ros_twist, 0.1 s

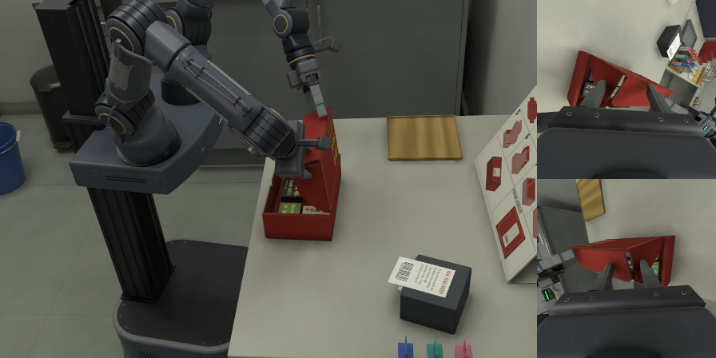R 503 -268 1029, 13 63 -77, 10 -78 -62, 48. L 495 -89 1034, 37 -52 -77, 33 -71 63, 74. Base. Camera 817 -1382 1885, -27 74 -61, 96 26 -10

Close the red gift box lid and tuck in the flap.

right_twist: {linear: {x: 0.000, y: 0.000, z: 0.000}, angular: {x: 0.00, y: 0.00, z: 0.00}}
right_gripper: {position: 0.047}
left_twist: {linear: {x: 0.016, y: -0.002, z: 0.003}, angular: {x: 0.14, y: 0.12, z: 0.50}}
left_gripper: {position: 0.074}
cmd_vel: {linear: {x: 0.000, y: 0.000}, angular: {z: 0.00}}
